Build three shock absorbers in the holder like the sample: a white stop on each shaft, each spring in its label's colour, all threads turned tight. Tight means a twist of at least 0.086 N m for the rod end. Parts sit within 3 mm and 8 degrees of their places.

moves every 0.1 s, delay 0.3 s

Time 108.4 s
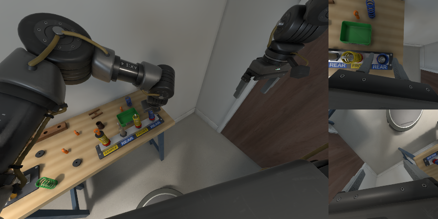C549 R585573334500600500403500477110e622485285 L484614355477587544589500546052e451522309

L446503480494500497500e448484493
L438510477493499497500e438491492
L435514475493499496500e429503492
L434514476494500496500e426509488
L434514475493500497500
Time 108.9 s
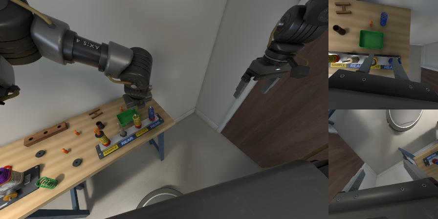C549 R585573334500600500403500477110e622485285 L467607348480590539589500546052e436511305

L434514475493500497500
L436513475493500497500
L436513476494500497500
L435513475494500497500e442512462
L435513475493500497500e442516457
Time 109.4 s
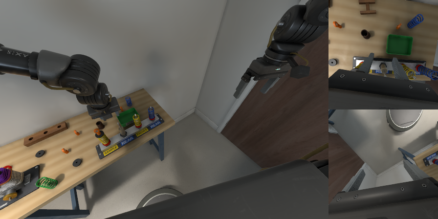C549 R585573334500600500403500477110e623485285 L435613336485595529589499546052e401515298

L436513475493500497500e447519455
L435513476493499497500e448529452
L435513476494500497500
L434513475494500497500
L435513475494500497500
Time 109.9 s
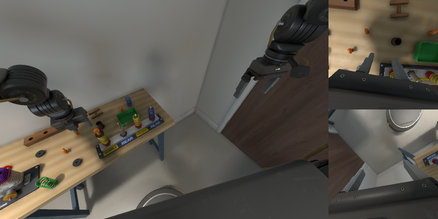C549 R585573334500600500403500477110e623485285 L403620324491598519589500546052e371522279

L435513475493500497500
L437512476493500497500
L438513476494500498500
L445516479495500498500
L454520482496500498500
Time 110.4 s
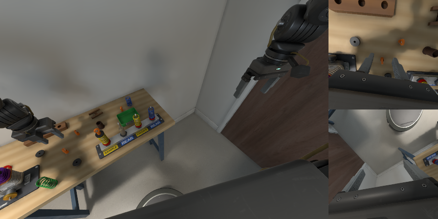C549 R585573334500600500403500477110e623485285 L371626312497600508589499546052e354533256

L471524489497500499500
L486523495e498515500
L496515499e499511501
Le499506499
L500500500
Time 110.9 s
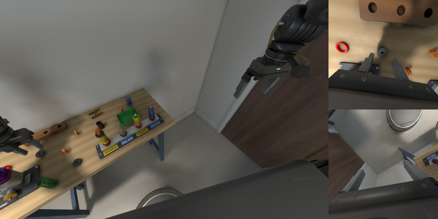C549 R586573334500600500403500477110e623485285 L349636304501600500589499547052e350540248

hold
hold
L501508500
L501515500
L501518500
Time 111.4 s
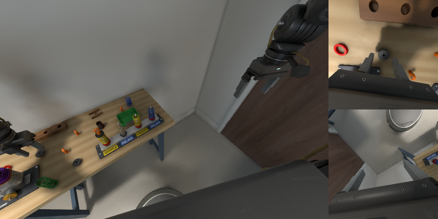C549 R585573334500600500403500477110e623484285 L348638303500600500588500547052e349543248

L500514500
L500508500
hold
hold
L500500500500500500460
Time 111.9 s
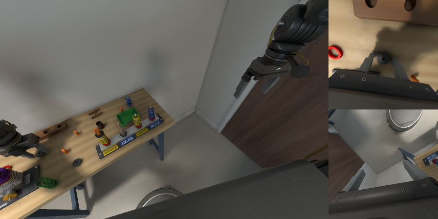C549 R585573334500600500403500477110e623484285 L349645303500600500588500547052e349546249

L500500500499500500460
L500500500499500500460
L500500500500500500460
L500500500500500500490
L500500500500500500490
L500500500500500500490
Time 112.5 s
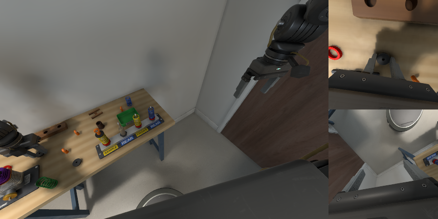C549 R585573334500600500403500477110e623484285 L349645303500600499588500547035e350546250

hold
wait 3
L504486501
L510473503
L525466508
L541468512
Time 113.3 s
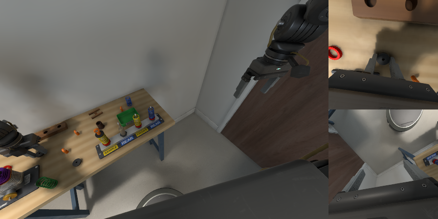C549 R585573334500600500403500477110e623484285 L349645303500600500588500547035e349546250

L555473518
L561478520
L563480521
L564480521e522480538
L564480520e527475540
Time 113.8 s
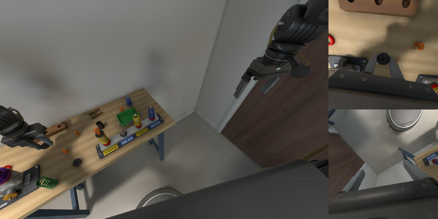C549 R585573334500600500403500477110e622484285 L366630309500600500588500547035e351540253

L564480519e530477540
L564480520500501500500e532482540
L563481520e537478539
L564481521e543474538
L563480520e545477535
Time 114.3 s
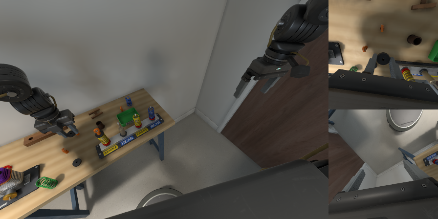C549 R585573334500600500403500477110e622484285 L397620319499600500588501547035e362531271

L564479520e546483533
L563480520e547486530
L563481520e550487528
L564480521e553488526
L563480520e554488522
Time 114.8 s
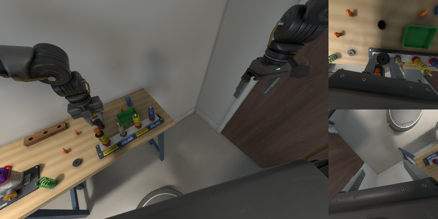C549 R585573334500600500403500477110e622484285 L429611329499600500589501546035e383521290

L560483519e557483516
L549494516e549489512
L538506512e538500511
L522518507e520512510
L509522504
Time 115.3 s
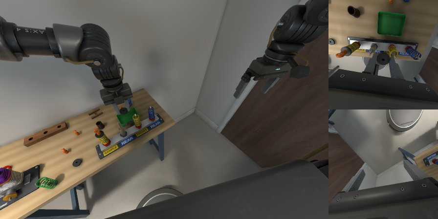C549 R585573334500600500403500477110e622485285 L459602338499600500589501546035e410514301

L501516501
hold
hold
hold
L500500500
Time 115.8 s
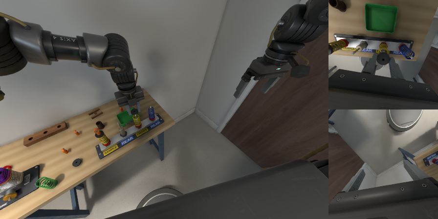C549 R585573334500600500403500477110e623484284 L467609341500600500589501546035e421517306

L500506501
L499515501501499499500
L500520500
L500519500
L500513500500500500512
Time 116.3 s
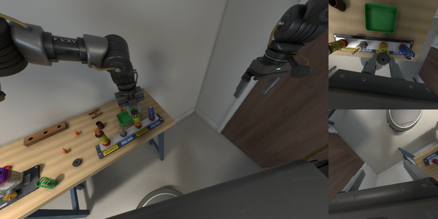C549 R585573334500600500403500477110e622484285 L467610341500600500589500546035e421518306

L500506500
hold
hold
hold
hold
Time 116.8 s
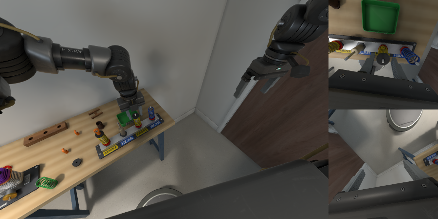C549 R585573334500600500403500477110e622484285 L467617341500600501588499547047e420523308

L499486500500500500505
L498472499
L493461495
L484463487
L470474478e470477481
L457487470499500501500
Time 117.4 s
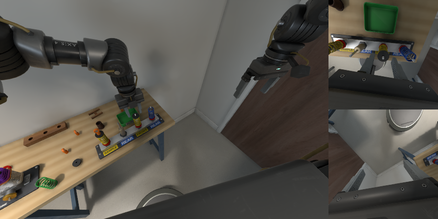C549 R585573334500600500403500477110e622484284 L467610341500600501588499547052e420520307

L449495464
L446498461
L445499460
L445500460e446499462
L445499460499501500500e448500458
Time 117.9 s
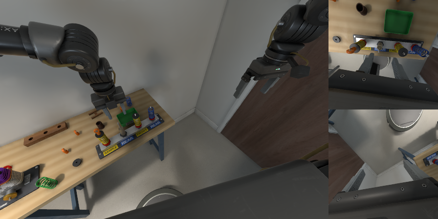C549 R585573334500600500403500477110e623485285 L449601328500600500588500547052e404511297

L446499461e451502455
L446499461e453505451
L446500461e456508448
L450503464e461512450
L457510468e467516456
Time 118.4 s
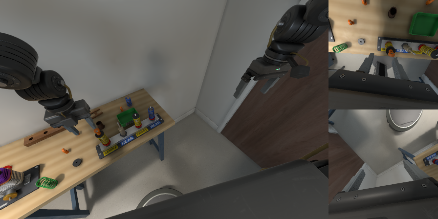C549 R585573334500600500403500477110e623485285 L422601309500600500589500546052e377511278

L469524477e476522473
L481539486e484529492
L491553494e490534508
L497560499e496535517
L499557500e498533517
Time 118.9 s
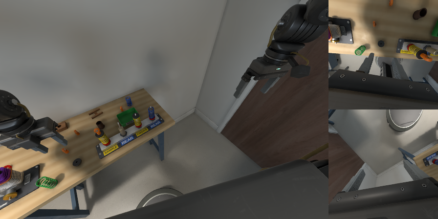C549 R585573334500600500403500477110e623485285 L402606294500600500589500546052e359518256

L500549500e501530516
L500537500e499525510
L501528500e498523506
L501515500
L500506500
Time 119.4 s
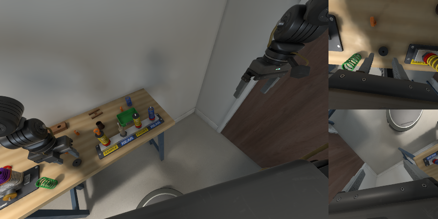C549 R585573334500600500403500477110e623484285 L400633293500600499589501546052e356534262

hold
hold
hold
L500507500
L500514500
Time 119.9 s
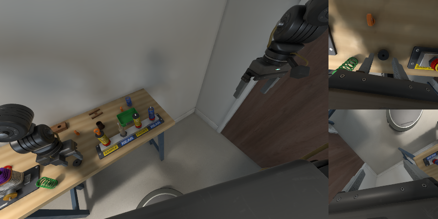C549 R585573334500600500403500477110e623485285 L400639293500600500589500546052e356540263

L500517499
L500514499501500500500
L500509499
L500503500
hold
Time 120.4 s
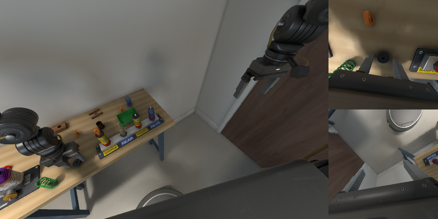C549 R585573334500600500403500477110e623485285 L400644293500600500589500546052e356543264

L500499500500499500460
L500500500500500500460
L500500500500500500460e499503499
L500500500500500500460e499503499
L500500500500500500465e499502499
Le499501499
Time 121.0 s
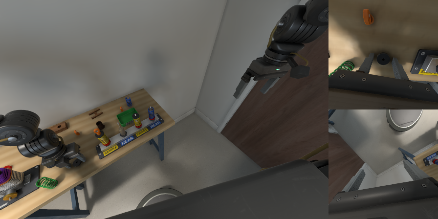C549 R585573334500600500403500477110e623485285 L400645293500600500589500546046e356545264

hold
hold
hold
hold
hold
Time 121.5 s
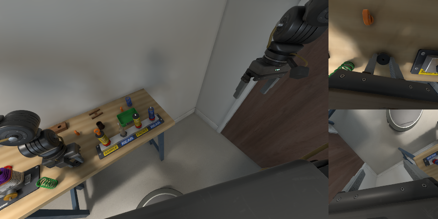C549 R585574334500600500403500477110e623485285 L400645293500600500589500546034e356546264

L500485500
L500468500
L501450500
L501439499
L500433500e502456483
L501432501e507448483
L506440504e511451489
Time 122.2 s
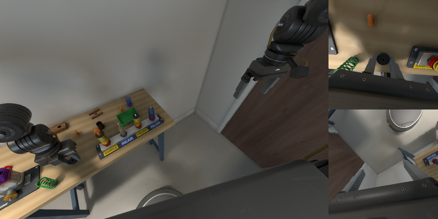C549 R585574334500600500403500477110e623485285 L400635293500600501589500546034e355540261

L514450510e516460501
L527468520e522471521
L540482530e532478540
L550494537e539484551
L555498540e544489553
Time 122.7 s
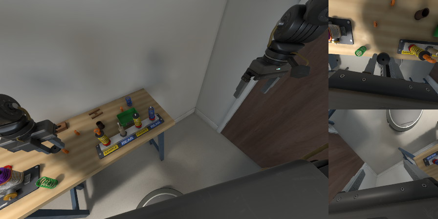C549 R585573334500600500403500477110e623484285 L402604294500600501589500546034e358518256

L557500540e548492551
L557500540
L557500540
L556500540
L556500541
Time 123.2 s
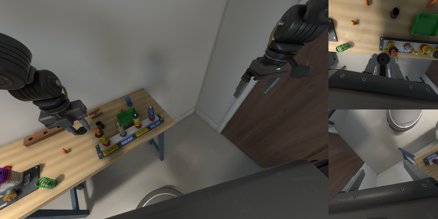C549 R585573334500600500403500477110e622484284 L425600311499600500589501546034e378510278

L556500541e559502531
L556500541e561503527
L555499540e563504522
L555499540e565507519
L553501538e565510515
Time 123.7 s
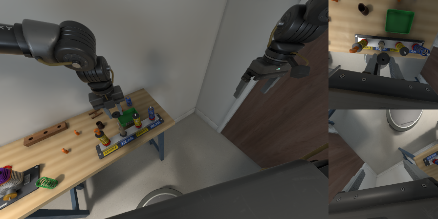C549 R585573334500600500403500477110e623484285 L456600333500600500589501546034e412511300

L546508534e559515512
L535517527e547520509
L520523517e528521507
L508523508e512518506
L500514502500499499500e501510504
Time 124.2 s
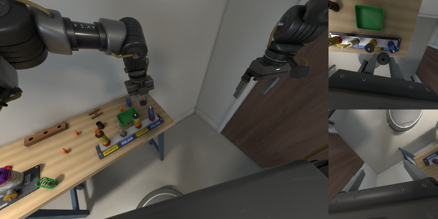C549 R585573334500600500403500477110e622485285 L480601350500600500589501546034e437515307

L498506501
L498501500500500500500
hold
hold
L500509500
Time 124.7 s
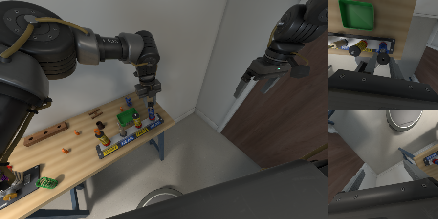C549 R585573334500600500403500477110e623485285 L486609354500600500588500547034e445522309

L499518500
L499522500
L499516500501500500512
L500509500
hold
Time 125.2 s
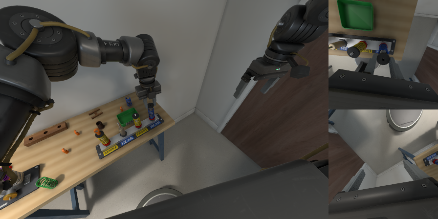C549 R585573334500600500403500477110e622485285 L485613354500600500589500546034e445524310

hold
hold
hold
L498487499
L495474499
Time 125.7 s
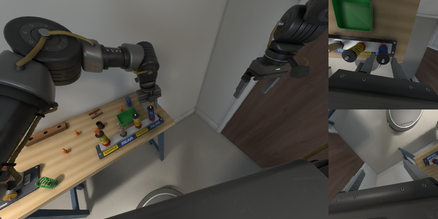C549 R585573334500600500403500477110e622485285 L485617354500600501589500546046e444527311

L486470497500499500500
L474479494499498500484
L458493490499497500500
L446506489500496500500
L439513487500496500500e443501493
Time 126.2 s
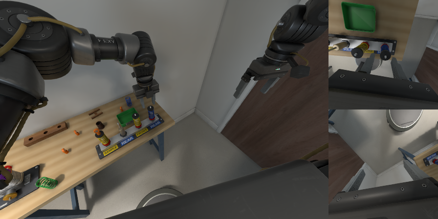C549 R585573334500600500403500477110e622485285 L482608354500600501588500547046e442522310

L437515486499496500500e444501489
L437515485499496500500
L437515485500495500500
L437515486500495500500
L437515486500495500500
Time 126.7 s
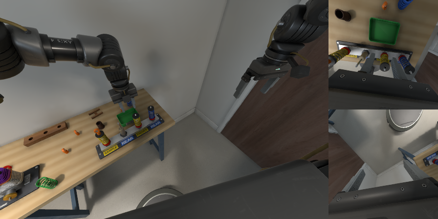C549 R586573334500600500403500477110e623485285 L455612348500600500585500553041e418520306

L436515486500495500500
L437515486500496501500e459507477
L437515486500496501500e462507476
L438514486500496500500e462513475
L438514486500495500500e461518473
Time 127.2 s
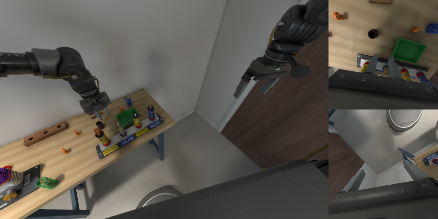C549 R585573334500600500403500477110e623485285 L424619341500600500580500560030e392524297

L439515486500495500500
L445514487500496500500
L454513490500497500500e478518481
L467514493500498501500e485518488
L479515495499498501500
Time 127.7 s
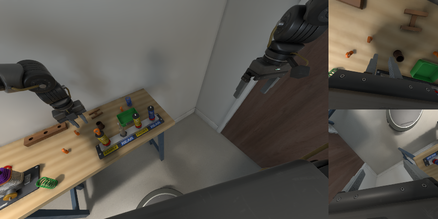C549 R586573334500600500403500477110e623485285 L391627333501600500575500566030e371531282

L490510498
hold
hold
hold
hold
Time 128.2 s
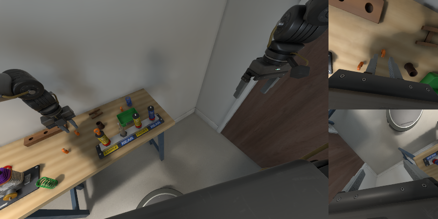C549 R585573334500600500403500477110e623485285 L381633331500600499574500568030e366537278

L500509500501502500500
L500519500501504500500
L500523499501505500500
L500518500501504500500
L500510499500502500500
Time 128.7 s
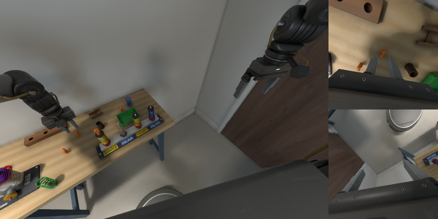C549 R585573334500600500403500477110e622485285 L381635331500600500575500567030e366537278

hold
hold
L500499500500500500470
hold
L500500500
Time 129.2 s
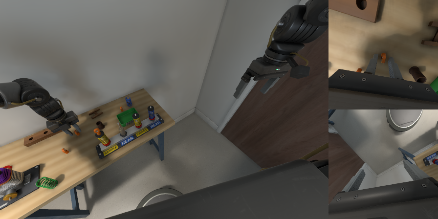C549 R585573334500600500403500477110e623485285 L381641331500600500578500563030e366542279

hold
hold
hold
hold
hold
L503487501500499500500
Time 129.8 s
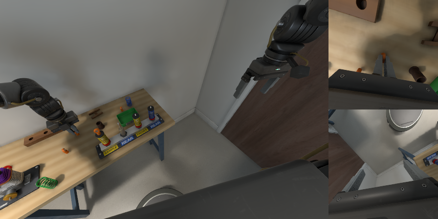C549 R585573334500600500403500477110e623485285 L381641331500600500578500563007e366542279

L510474501500496500500
L526466503500489500500
L542468504500482500500
L555470507500477500500e520484518
L561474507499475500500e526484523
L563476508499474500500e530483525
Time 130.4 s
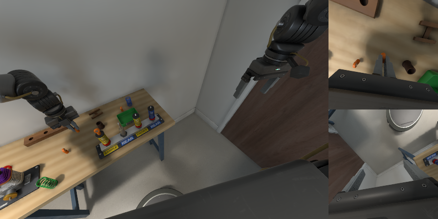C549 R585573334500600500403500477110e623485285 L388631332500600501571500570007e367538279

L564476507500473500500e536479526
L563476507500473500500e538480525
L563476507500473499500e541476522
L563476507500473499500e544478521
L562476507500473500500e545480519
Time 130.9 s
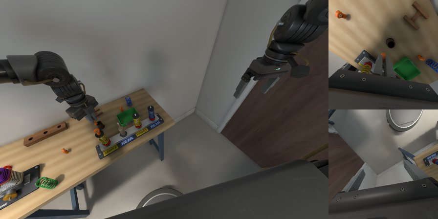C549 R585573334500600500403500477110e623484285 L418618335499600501535500594007e380529290

L563476507500473500500e550479517
L560477507500474499500e550480514
L555479506500477499500
L546484505500480499500e539490509
L533493504500485500500e531493506
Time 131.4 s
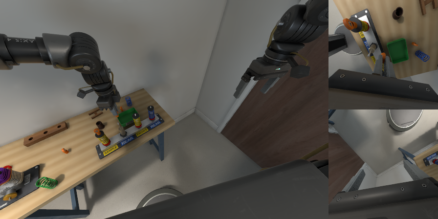C549 R585573334500600500403500477110e623484285 L448607339499600500491500600007e402518300

L522501503500490500500e522497504
L511504501500495500500e510502503
L504502501e503501501
hold
hold
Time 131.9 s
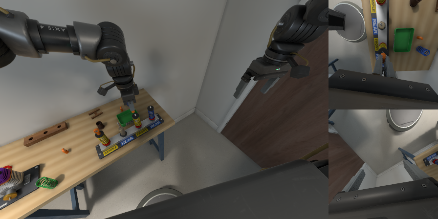C549 R585573334500600500403500477110e622484285 L467602341499600500464500593007e420513304

hold
L500501500
L499503500
L499506499500500499500
L499506499
L499506499
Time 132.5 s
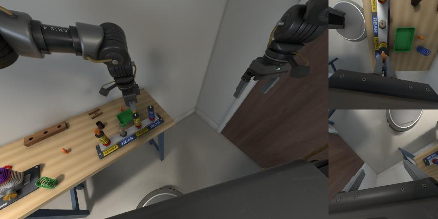C549 R585573334500600500403500477110e622485285 L467603341500600500464500593007e421514304

L500505500
L500505500500496500500
L500504500500490500500
L500503499500484500500
L500502499500482500500
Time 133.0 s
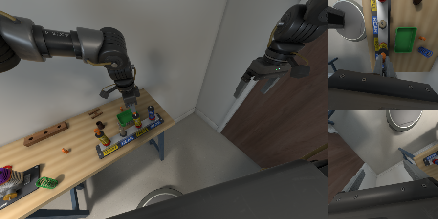C549 R585573334500600500403500477110e623485285 L467605341501600500464500593007e420516305

L499502500500481500500
L499502500500482500500
L500503500500482500500
L500504500500482500500e500503501
L499505500500481500500e502501501
